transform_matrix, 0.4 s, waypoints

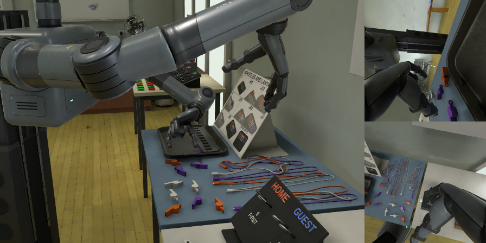R 589 -137 385, -62 24 -75, 78 15 -61, 96, tips 17 -13 122, 29 106 123, 6 107 125, -18 107 121. L 363 265 80, 23 -70 -68, 89 43 -15, 52, tips 16 0 124, 28 -92 125, 6 -44 75, -13 -40 66. Base. Camera 597 -975 558, -18 94 -30, 98 18 -1
right matrix: 0.034 0.782 -0.623 0.589 0.961 0.146 0.236 -0.137 0.276 -0.606 -0.746 0.385; gripper: 0.096; thumb: 0.017 -0.013 0.122; index: 0.029 0.106 0.123; middle: 0.006 0.107 0.125; ring: -0.018 0.107 0.121
left matrix: -0.396 0.890 0.226 0.363 0.568 0.431 -0.702 0.265 -0.722 -0.150 -0.676 0.080; gripper: 0.052; thumb: 0.016 0.000 0.124; index: 0.028 -0.092 0.125; middle: 0.006 -0.044 0.075; ring: -0.013 -0.040 0.066
base: 0.000 0.000 0.000

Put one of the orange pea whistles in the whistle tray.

right matrix: 0.034 0.781 -0.623 0.589 0.960 0.147 0.237 -0.137 0.276 -0.607 -0.745 0.385; index: 0.029 0.106 0.124
left matrix: -0.043 0.990 -0.137 0.331 0.672 -0.073 -0.737 0.267 -0.740 -0.124 -0.662 0.070; ring: -0.013 -0.040 0.067
